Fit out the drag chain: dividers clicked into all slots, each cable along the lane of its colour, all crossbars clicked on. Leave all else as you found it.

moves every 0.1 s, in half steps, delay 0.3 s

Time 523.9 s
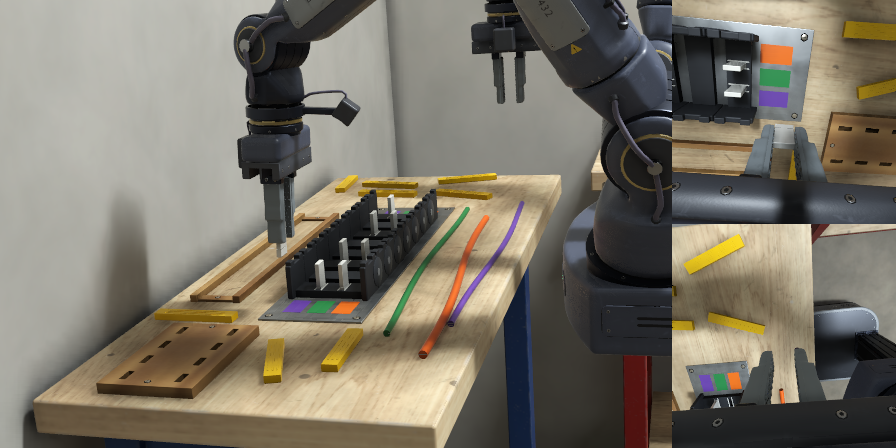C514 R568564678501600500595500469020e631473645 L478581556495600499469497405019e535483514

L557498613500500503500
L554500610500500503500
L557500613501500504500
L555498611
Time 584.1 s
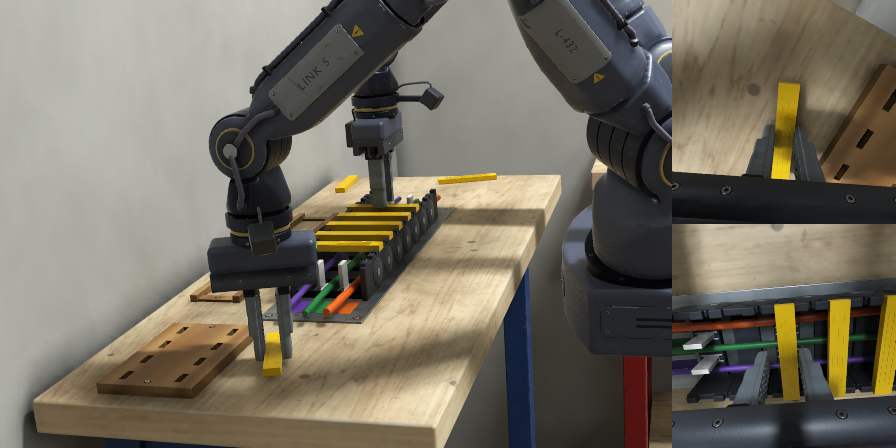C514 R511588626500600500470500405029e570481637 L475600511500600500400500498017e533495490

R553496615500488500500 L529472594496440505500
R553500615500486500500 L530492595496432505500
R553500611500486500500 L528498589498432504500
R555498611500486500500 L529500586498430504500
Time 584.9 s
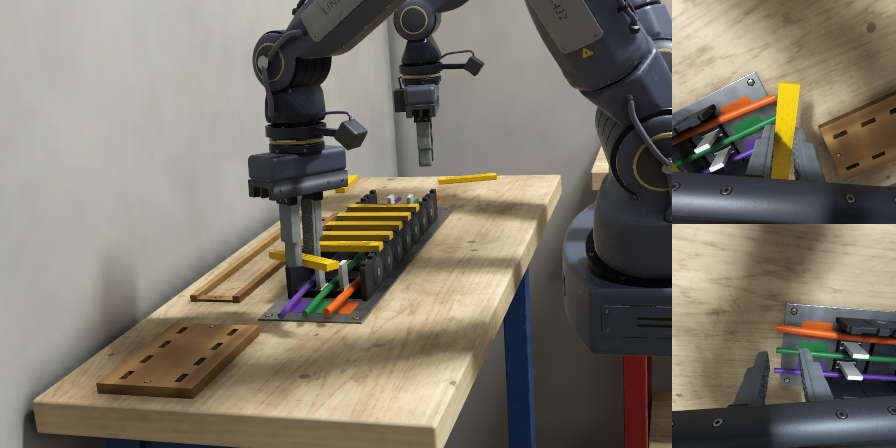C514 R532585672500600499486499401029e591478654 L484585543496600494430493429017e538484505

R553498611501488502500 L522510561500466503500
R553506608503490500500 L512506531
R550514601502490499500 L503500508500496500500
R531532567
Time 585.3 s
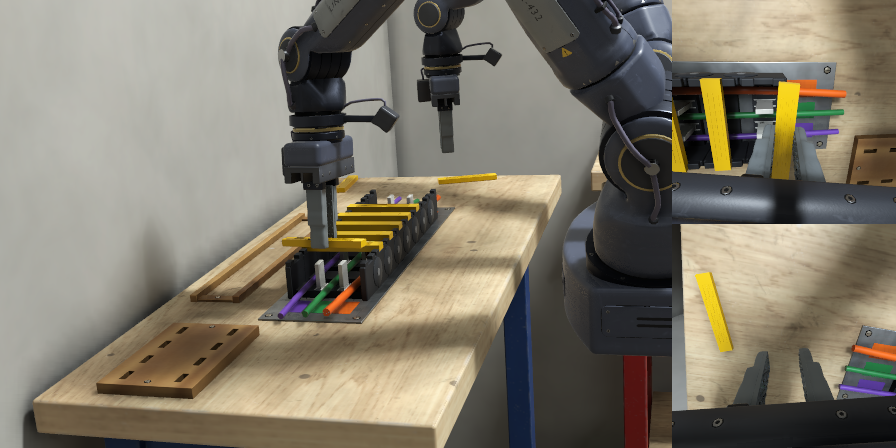C514 R543585697500600499496499400029e595479660 L490586562497599490465490407017e534484516

R515544529
R505530506
R502508499
hold
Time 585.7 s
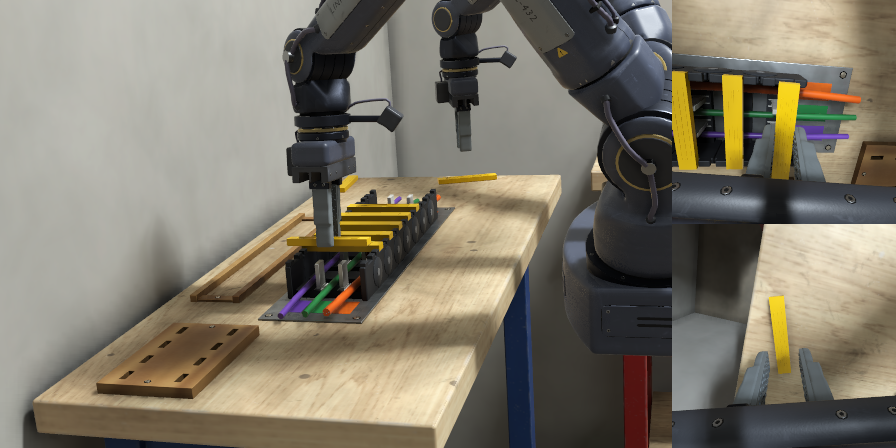C514 R552590715500600499501499400029e594484668 L491587564497599490469490406017e533484519

hold
L502500499
hold
R500498497
R499498496 L502500496
L502500496500498500500
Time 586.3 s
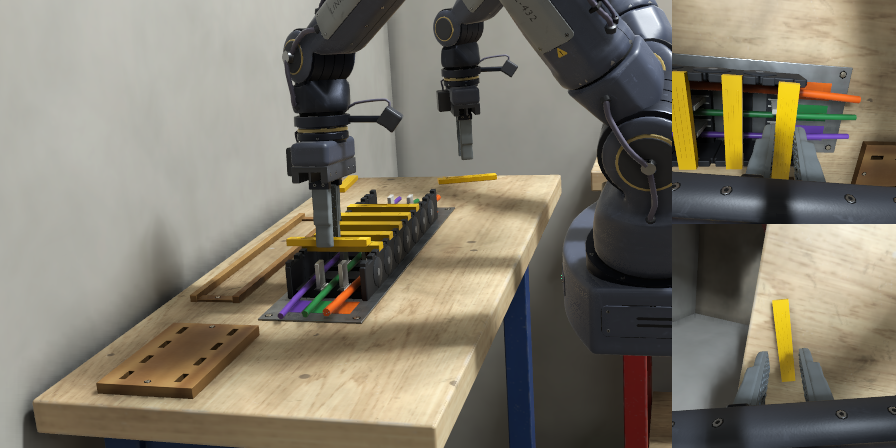C514 R552593715500600500501500400029e593485669 L491587564497599490469490406017e533485519

hold
hold
L500508500
L500518500
L500518500
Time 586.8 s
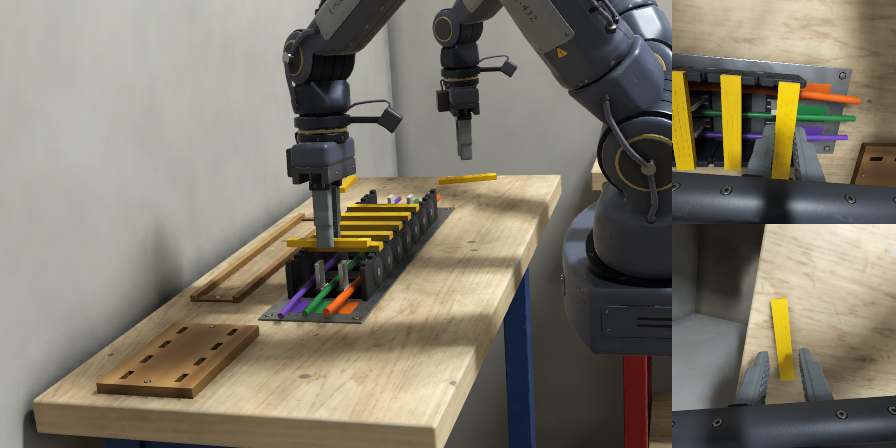C514 R552593715500600500501500400029e593485669 L491587564497599490470489405017e533485519

L500514500
L501508502
L502506503503500500500
L504506502510502497500
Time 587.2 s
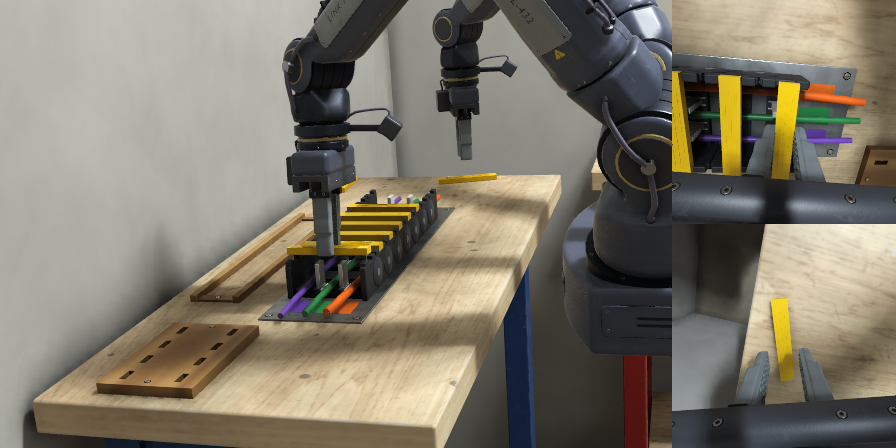C514 R552593715500600500501500400029e593485669 L490590564497599490470490405017e531486520

L500506500519500495500
L500514500516500495500
L502524499
L502526499
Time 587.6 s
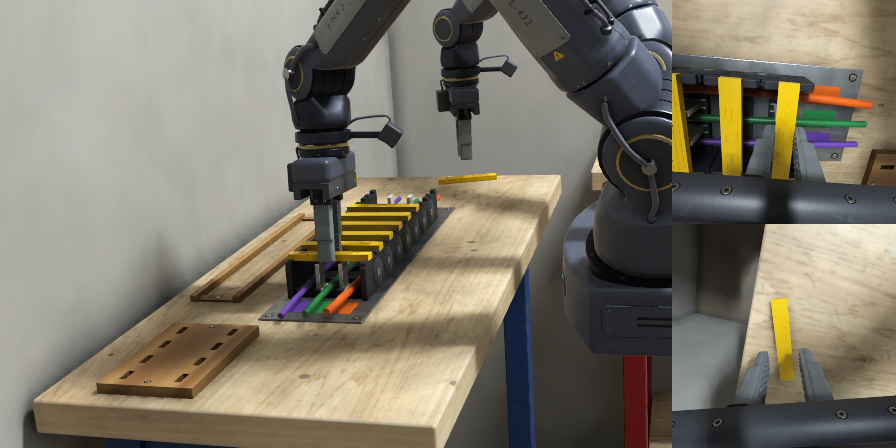C514 R552593715500600500501500400029e593485669 L491592565498600493469492405017e530486520

L500522500
L500510500
L500498500
L500496500
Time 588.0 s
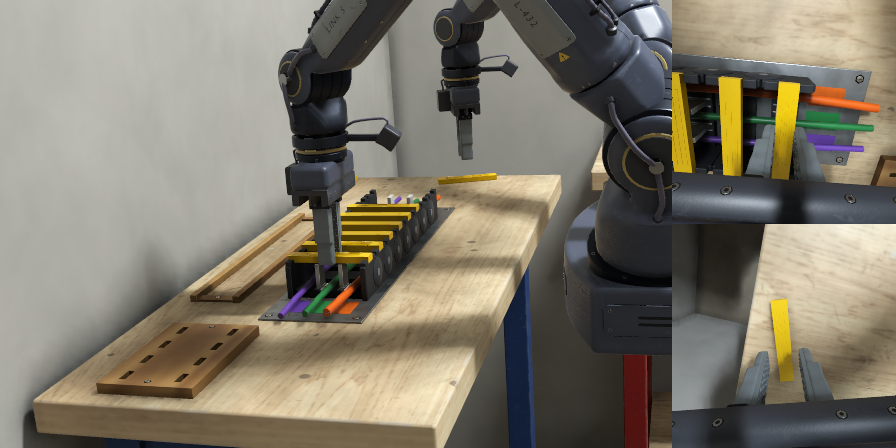C514 R552593715500600500501500400029e592485669 L491592565500600500469500405017e530487517

hold
L500494500
R503498498
R503502498 L500494500500500500512
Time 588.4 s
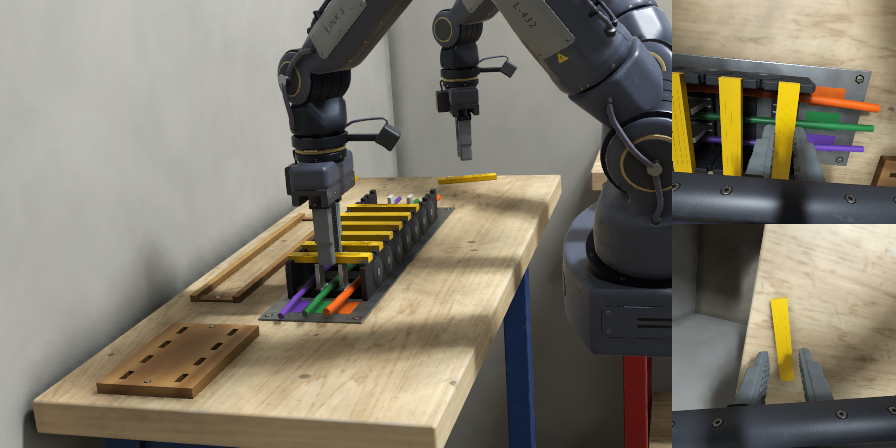C514 R552593715500600500501500400029e593486669 L491592565500600500469500405017e531487516

R504522499500498500500
R504542499
R504544499
R502536499
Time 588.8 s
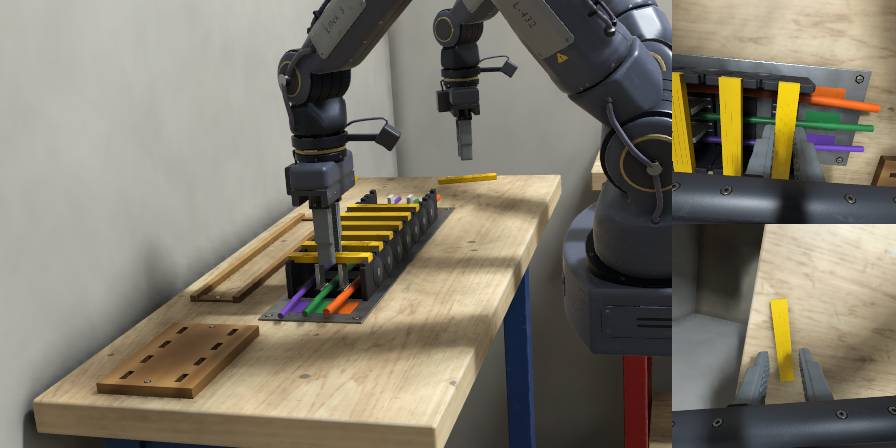C514 R552594715500600500501500400029e593485669 L491592565500600500469500405017e531486516

R500520497
R502510499501500502471e488504501
R502504499
R500502497500500500500
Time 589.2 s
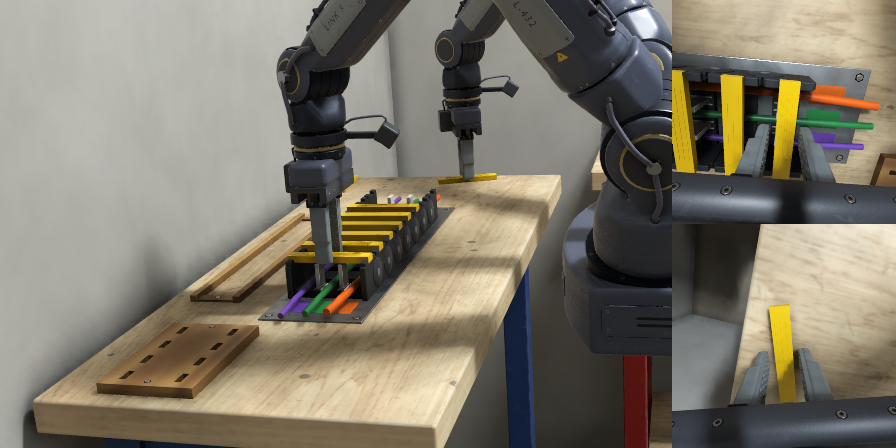C514 R552603715500600500502500400029e589489673 L490591565500600500469500405029e531486516

hold
hold
hold
hold
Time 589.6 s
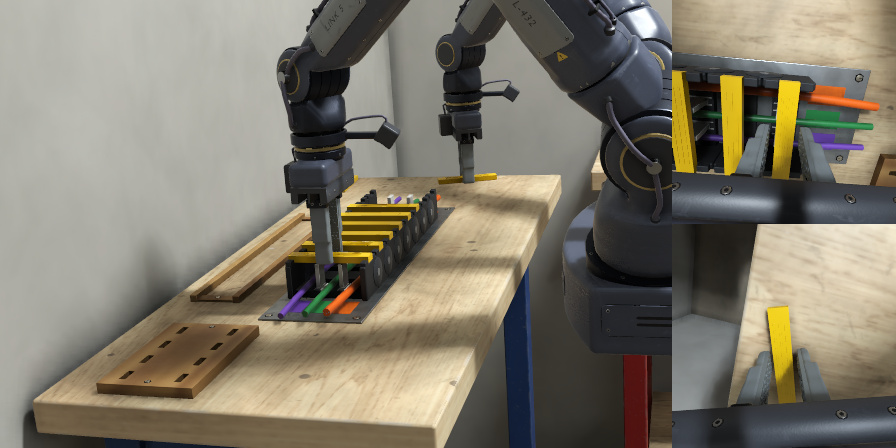C514 R552604715500600500502500400018e588489673 L491592565500600500469500405029e531486516

hold
R502470499 L502474496
R500438497 L503448488
R495416484500502500500 L511442451
R485414464500504500500 L519450413
R469440430498506501500 L525466388
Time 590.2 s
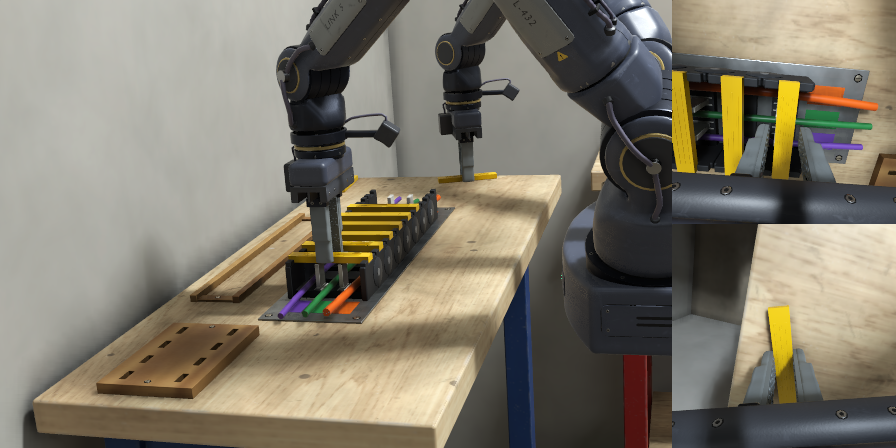C514 R552602715500600500502500400017e589488672 L491590565500600500469500405029e532485516

R456472403496508501500 L527482381
R450492392494512499500 L527490381
R449498391496514501500 L527490384
R450498392496514501500 L522492405
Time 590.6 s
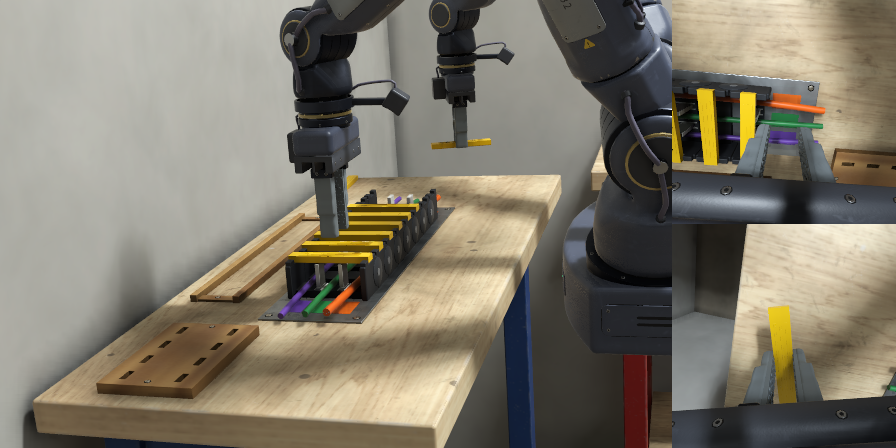C514 R548586707499600500499500400017e595481664 L494579549500600500469500405029e545479506

R450498389494514502500 L518494431
R449500391494516502500 L509496465
R450500392494516502500 L504498489
R451500394494514499500
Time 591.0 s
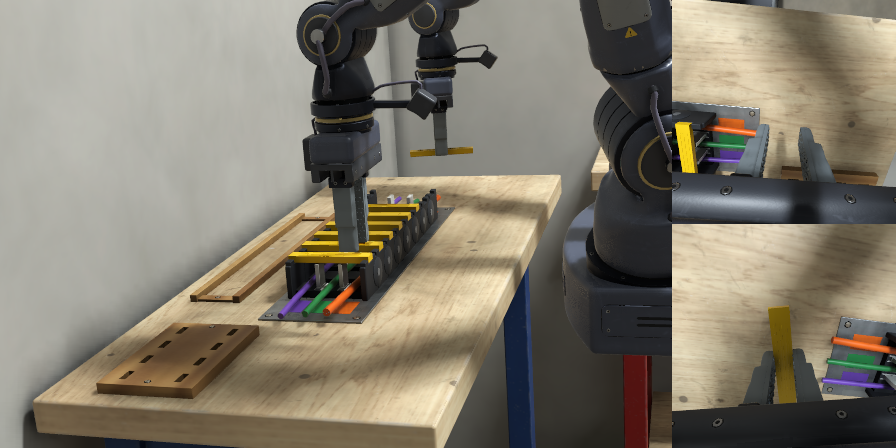C514 R537585684499600497489497401017e593478658 L499577525500600500469500405029e560476499

R450498395496514501500
R450500392496512501500
R454502401496510501500
R462506418497508502500
